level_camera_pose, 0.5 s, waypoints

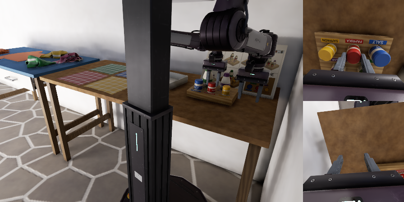R 406 329 767, 0 100 0, -83 0 56, 58. L 321 344 997, 0 100 0, -83 0 56, 39. Base. Camera 1232, 0 41 91, 100 1 0
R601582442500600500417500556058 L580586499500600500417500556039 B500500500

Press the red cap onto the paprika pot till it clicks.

R602582442500600499417500556058 L580589500500600500417500556000
